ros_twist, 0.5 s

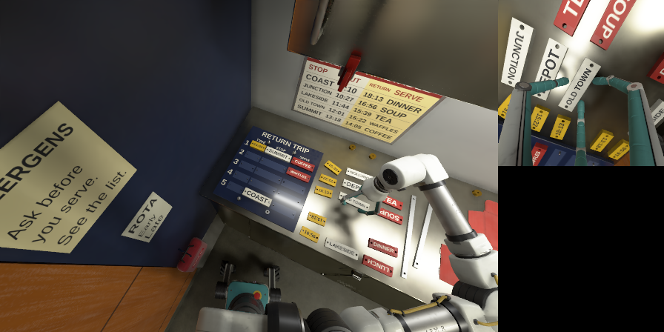R 495 -395 12, 0 0 -100, -93 37 0, 56, tips 0 -35 199, 29 17 199, -30 17 199. Base. Camera 213 -3 820, 45 5 -89, 10 -99 -1

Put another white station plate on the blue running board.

twist: {linear: {x: 0.000, y: 0.000, z: 0.000}, angular: {x: 0.00, y: 0.00, z: 0.00}}
gripper: {position: 0.040}
thumb: {thumb_x: 0.000, thumb_y: 0.015, thumb_z: 0.000}
index: {index_x: -0.012, index_y: -0.008, index_z: 0.000}
middle: {middle_x: 0.015, middle_y: -0.009, middle_z: -0.002}
cmd_vel: {linear: {x: 0.000, y: 0.000}, angular: {z: 0.000}}
